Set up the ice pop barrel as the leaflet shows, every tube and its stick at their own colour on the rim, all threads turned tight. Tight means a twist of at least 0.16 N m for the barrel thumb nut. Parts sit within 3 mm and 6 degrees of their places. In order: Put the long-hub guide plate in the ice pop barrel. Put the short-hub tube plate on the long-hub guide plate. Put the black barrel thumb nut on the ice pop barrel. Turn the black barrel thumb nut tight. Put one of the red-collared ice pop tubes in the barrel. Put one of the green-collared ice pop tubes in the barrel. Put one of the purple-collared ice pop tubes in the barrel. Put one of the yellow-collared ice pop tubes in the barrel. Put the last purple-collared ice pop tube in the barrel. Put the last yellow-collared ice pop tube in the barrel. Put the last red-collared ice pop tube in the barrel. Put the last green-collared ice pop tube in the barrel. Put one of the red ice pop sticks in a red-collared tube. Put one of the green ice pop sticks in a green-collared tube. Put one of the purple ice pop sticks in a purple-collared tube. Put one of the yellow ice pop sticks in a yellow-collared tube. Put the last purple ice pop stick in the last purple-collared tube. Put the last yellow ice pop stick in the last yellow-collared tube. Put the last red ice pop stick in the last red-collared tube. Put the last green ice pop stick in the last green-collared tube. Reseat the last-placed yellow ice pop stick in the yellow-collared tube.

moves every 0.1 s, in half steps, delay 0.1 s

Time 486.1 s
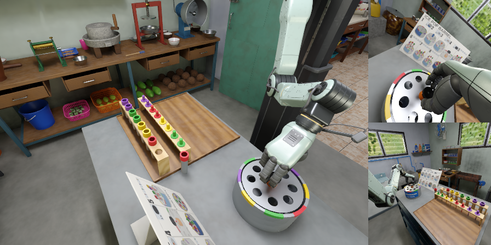C541 R568621331500600501419500442040t520526649i531586650m508586649r487548579e602600429

R500500502500426498500
R498500502500428498500
R498500502498430498500
R500500500498428498500
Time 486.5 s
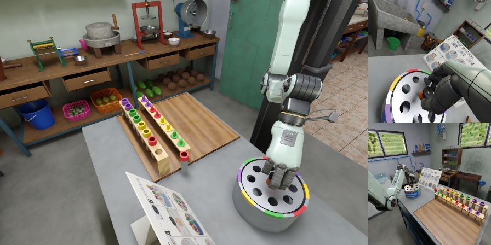C541 R569621331500600501463501407040t520526649i531586650m508586649r487548579e597601434

R500500500500426498500
R498500500500426498500
R498500500500426498500
R498498502500426498500
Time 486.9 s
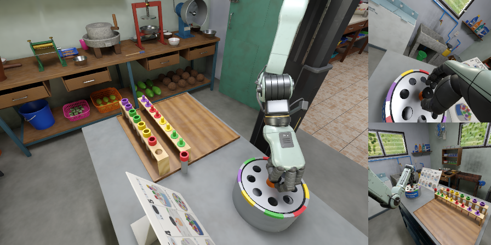C541 R569621331499600500518500402040t520526649i531586650m508586649r487548579e591599431

R498498502500426498500
R498500500500426498500
R498500500502428498500
R498498500502442498500
